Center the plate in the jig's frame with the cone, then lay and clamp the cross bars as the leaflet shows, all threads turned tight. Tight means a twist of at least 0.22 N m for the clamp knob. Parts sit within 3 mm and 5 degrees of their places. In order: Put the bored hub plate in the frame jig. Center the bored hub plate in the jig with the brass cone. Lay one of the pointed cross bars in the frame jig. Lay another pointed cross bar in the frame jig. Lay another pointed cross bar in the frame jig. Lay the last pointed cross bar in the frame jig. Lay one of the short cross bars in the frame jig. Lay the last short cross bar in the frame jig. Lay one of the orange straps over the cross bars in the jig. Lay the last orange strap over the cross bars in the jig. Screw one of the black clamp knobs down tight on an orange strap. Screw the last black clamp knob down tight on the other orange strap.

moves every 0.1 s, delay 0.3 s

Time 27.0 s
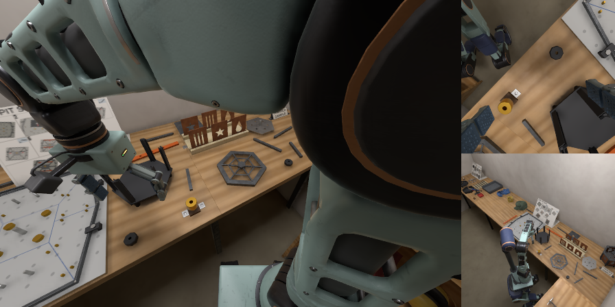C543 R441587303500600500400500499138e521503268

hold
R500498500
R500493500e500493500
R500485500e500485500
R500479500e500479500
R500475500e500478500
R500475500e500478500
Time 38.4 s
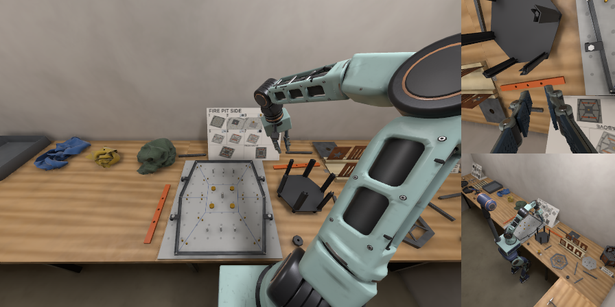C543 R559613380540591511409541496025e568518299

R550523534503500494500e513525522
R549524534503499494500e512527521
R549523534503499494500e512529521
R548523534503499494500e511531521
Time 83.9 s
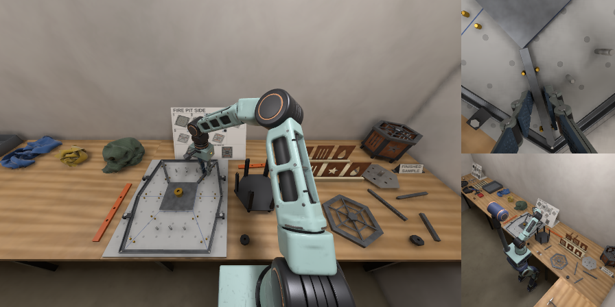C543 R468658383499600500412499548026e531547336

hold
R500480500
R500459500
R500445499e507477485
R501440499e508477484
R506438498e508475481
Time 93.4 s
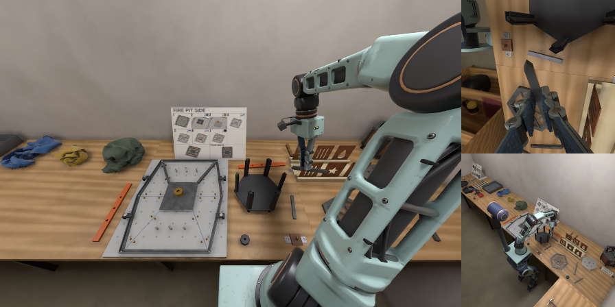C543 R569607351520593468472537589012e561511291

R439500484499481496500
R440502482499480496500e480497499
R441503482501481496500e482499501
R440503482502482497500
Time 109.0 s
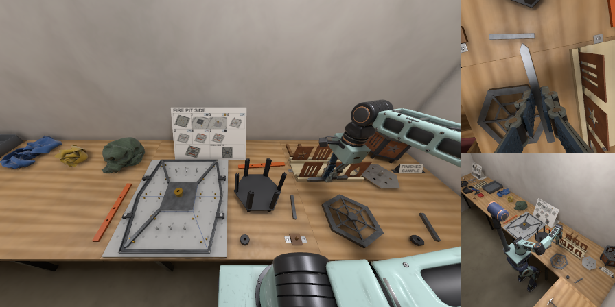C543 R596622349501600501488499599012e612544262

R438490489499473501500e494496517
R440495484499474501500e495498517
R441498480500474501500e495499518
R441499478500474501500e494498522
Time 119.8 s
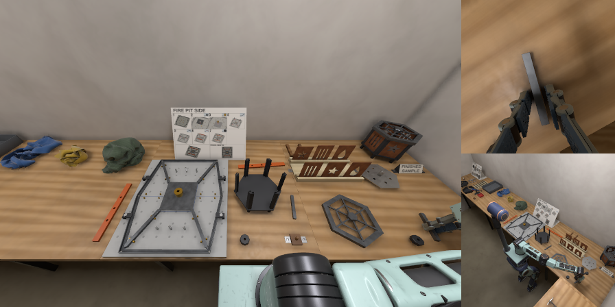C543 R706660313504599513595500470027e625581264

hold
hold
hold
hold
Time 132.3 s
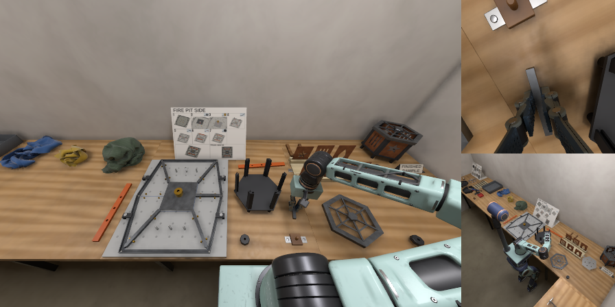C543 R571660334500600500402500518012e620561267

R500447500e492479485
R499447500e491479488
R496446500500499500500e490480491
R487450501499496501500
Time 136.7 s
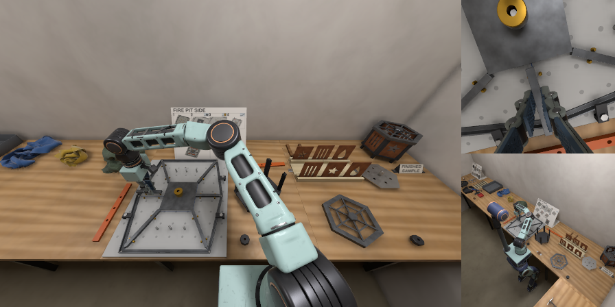C543 R411650348499600499500499400012e498569337

R504504500
R503503500
R501503500
R501504500
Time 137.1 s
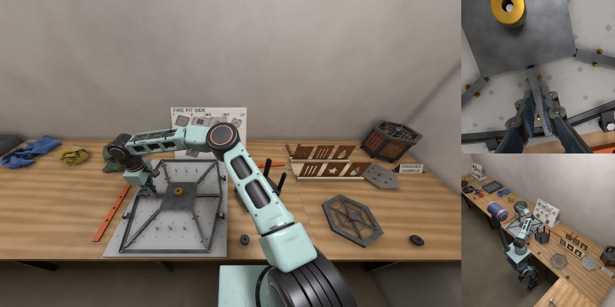C543 R412655348500600499501499400012e498571337

R500504500
R500503500
hold
hold
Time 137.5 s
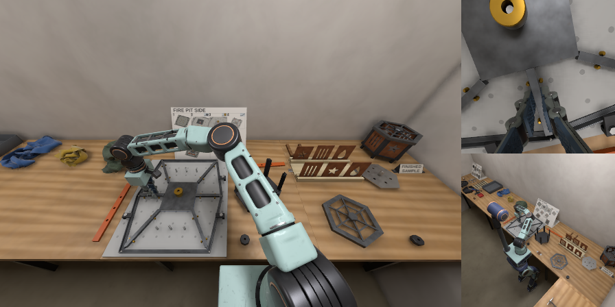C543 R412657348499600499500499400012e499571338

R500500500500500500514
hold
hold
hold
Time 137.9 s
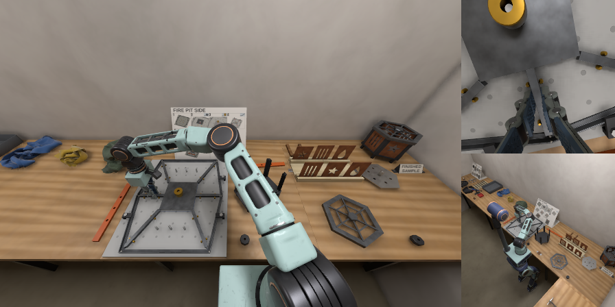C543 R412657348500600499500499400012e498572338

hold
hold
R499483499500492500512e499495499
R496467498501483499500e496490496
R486464494502473497500e482490488
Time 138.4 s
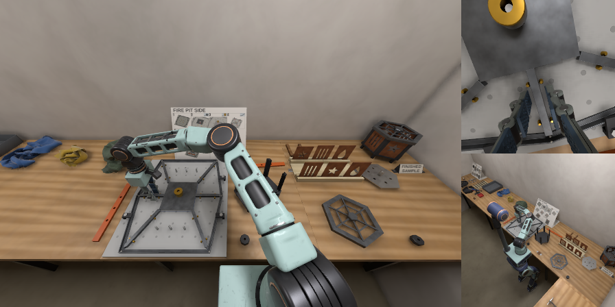C543 R412657348500600499500499400026e498572338

R474472488502464496500e468495481
R461479483504458496500e459501475
R454486480505458498500
R450493479505459499500
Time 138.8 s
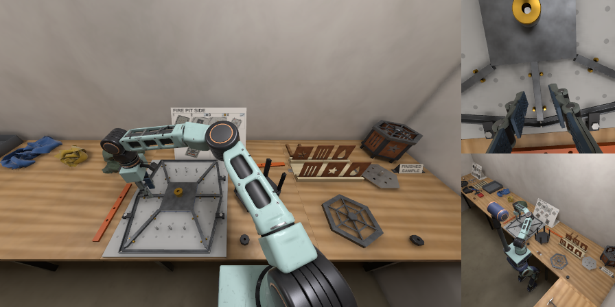C543 R409647347501600501523500403038e495569336

R449496479505458499500
R455503481505458499500
R462511485504459498500
R474520491503464497500
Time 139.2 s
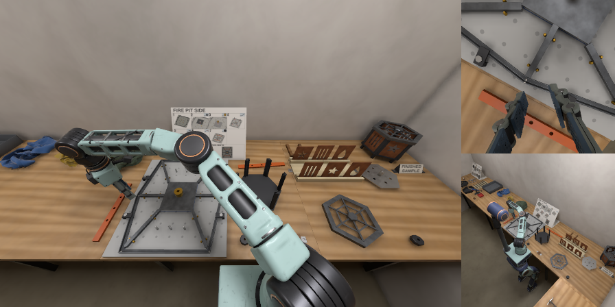C543 R391640339502600508576503435038e477570323

R486525496502472497500
R495517499501484498500
hold
hold
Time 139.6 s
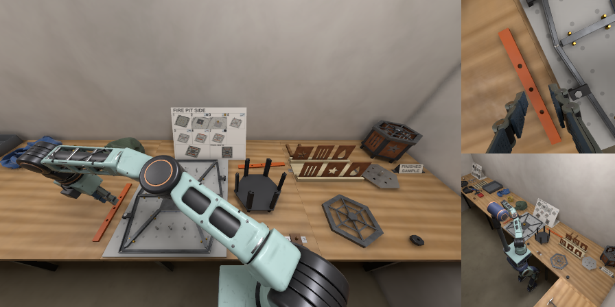C543 R376643333500599513598503482038e462576308

hold
R496512503500501505500e510506516
R492523505500502509500
R494526505500502507500
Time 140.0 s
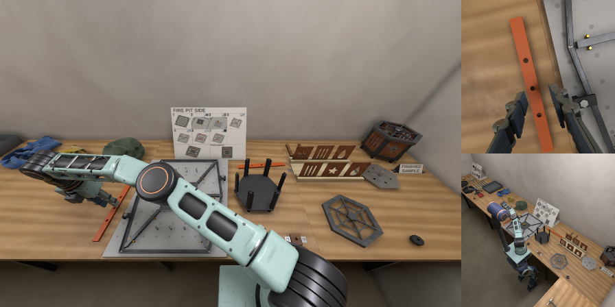C543 R374649332500599514600500502038e461579307

R497522502500501503500
R499513500
hold
R500500500
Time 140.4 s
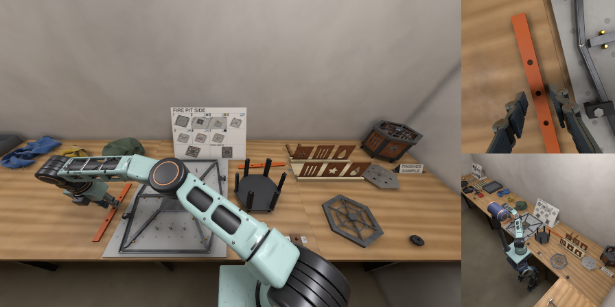C543 R372656333492599514600508500038e464582313

hold
hold
hold
R500499500500500500462
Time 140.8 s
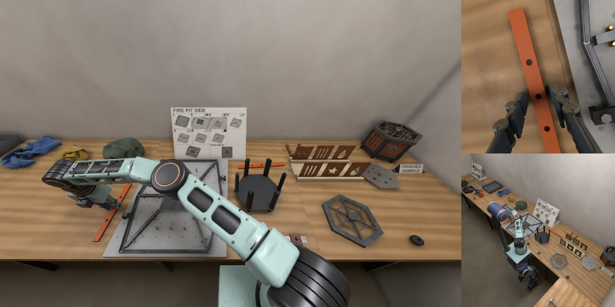C543 R371659333491599514600509500038e465583313

hold
R500500500
hold
hold
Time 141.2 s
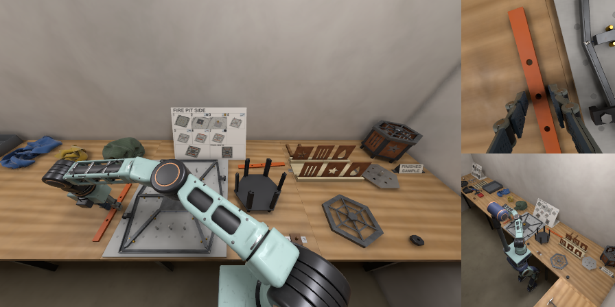C543 R371659333491599514600509500034e465583313

hold
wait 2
R500483500500504501500
R502466499500510501500
R510453497500521502500
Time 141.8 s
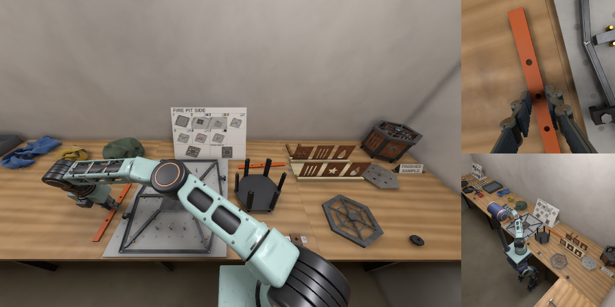C543 R371659333491599514600509500024e465583313

R520454493500530502500e515470509
R536465490501534501500e526470519
R548482485500532500500
R555496483499530500500
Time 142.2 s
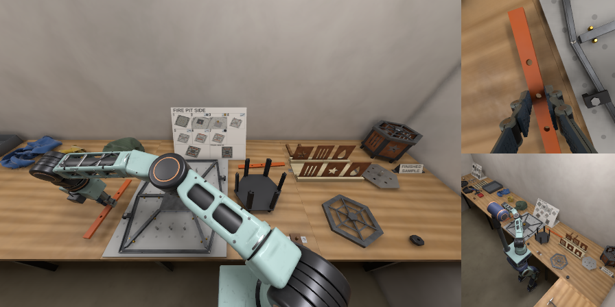C543 R373648333492598515598511484024e466576314

R556502483498528499500e535480521
R556505482498528498500e533484518
R556505482498528498500e532485515
R554504482498527499500e532484512
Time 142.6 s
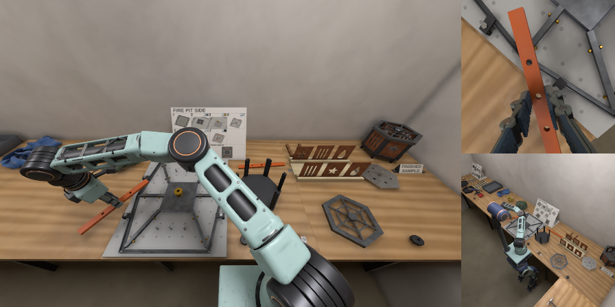C543 R391638327498598519580513441024e480563323

R555504482498527499500e534483510
R555504482498527499500e533484508
R554506482498528499500e534485507
R543509485498525500500e526490505
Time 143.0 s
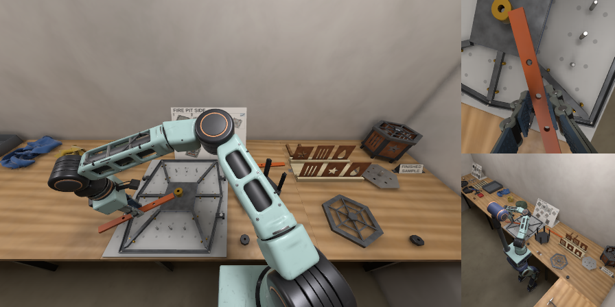C543 R415640319506598516549511414024e495555330

R532512489498521500500
R517508494499512499500
hold
R500500499
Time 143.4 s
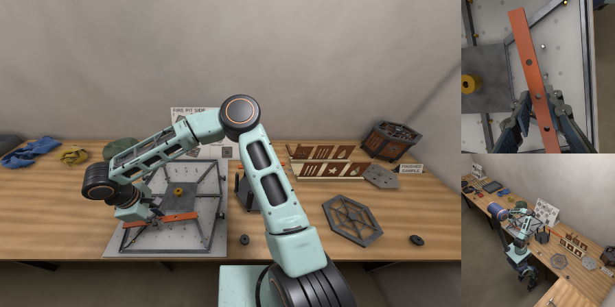C543 R435642313511599512516510402024e509549333

hold
hold
R499502499499500500500
R499505498499500499500
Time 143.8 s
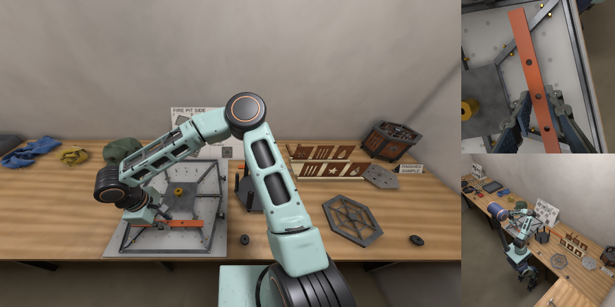C543 R442645311513599509501509400024e511548333

R500506498
R500506499
R500507500
R500507500
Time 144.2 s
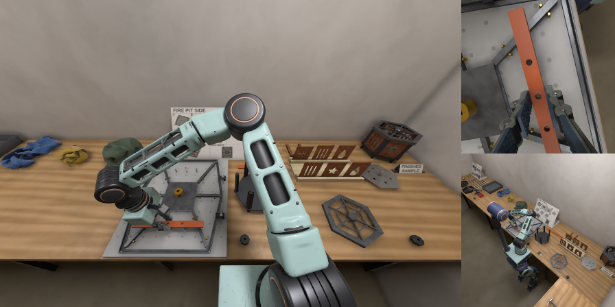C543 R441646311514599508501508400024e510549333

R500506500
R500505500
R500506500
R500506500
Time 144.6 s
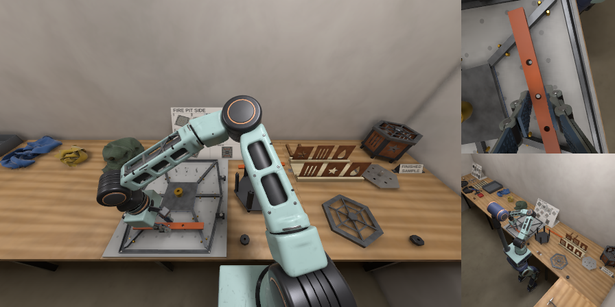C543 R441649310514599508501508400024e509550334

R500506500
R500505500
hold
hold
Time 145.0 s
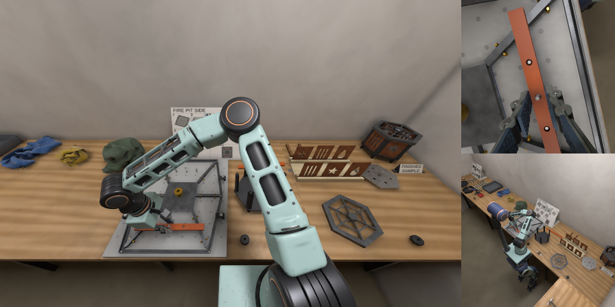C543 R442652310514599508501508400024e508551334

R500503500499500500514
hold
hold
hold
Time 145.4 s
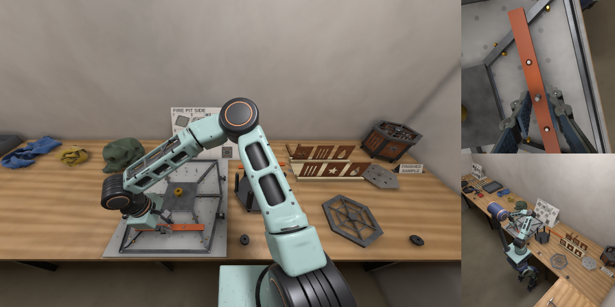C543 R441653310514599508501508400024e508552334

hold
hold
hold
hold
R501481503e509494500
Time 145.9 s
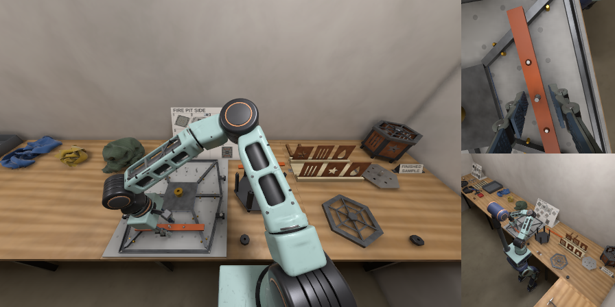C543 R442654310514599507501507400038e508552334

R504465510500500501500e518486498
R511467526500499502500e529487501
R517479541499499501500e535493505
R520491551498499501500e536501508
R521499553499499501500e533506509
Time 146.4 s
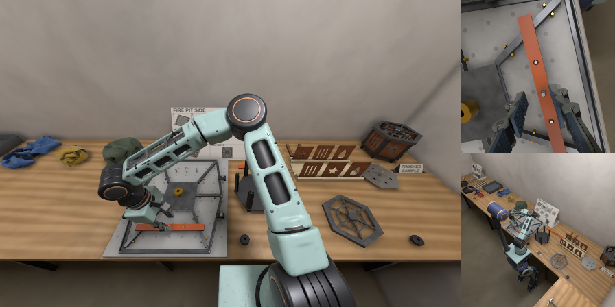C543 R443644313513599508502507400038e512549334

R521503552500499501500e529508508
R521503552500499501500e527509506
R521502553500499501500e525509505
R522502553500499501500e522510505
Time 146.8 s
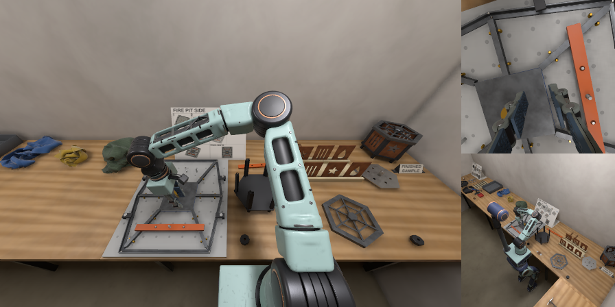C543 R451641335511599506503505400038e527549337

R521502551500499501500e518510504
R522503552500499501500e516511504
R524503551500499501500e515512504
R528502548500499501500e517511503
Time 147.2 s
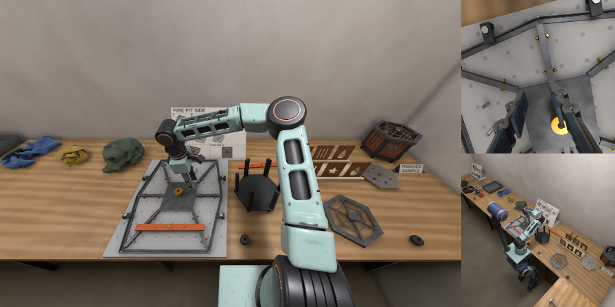C543 R459642355509599505504504400038e538553340

R535503540500499501500e524508500
R543502533500499501500e530505497
R550502523499499501500e536502494
R554502516499499501500e540500490
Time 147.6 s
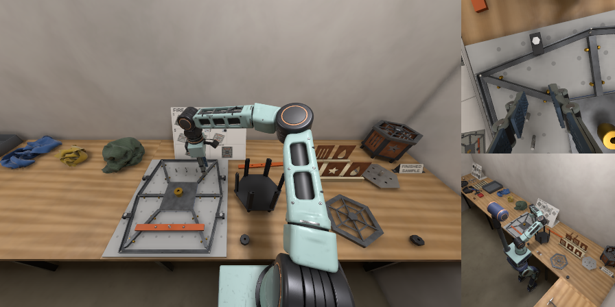C543 R471643379507600504506503400038e545558342

R555502512500499501500e542500487
R555502511500499501500e540502486
R555502511499499501500e537502485
R556503511499499501500e533502485
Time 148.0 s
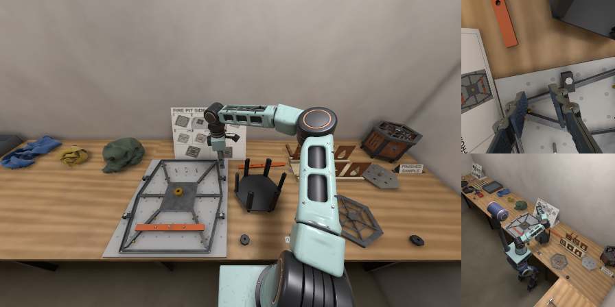C543 R490644388505600502507502400038e559560339

R554503511499499501500e530504485
R555502511e529506485
R554502511499500501500e525507487
R553504511499499501500e522507487
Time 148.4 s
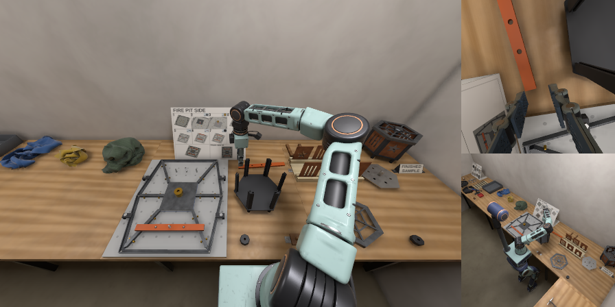C543 R517645393502600502509501400038e576561333

R549508510499499501500e518509490
R536511507e513510494
R521509504
hold
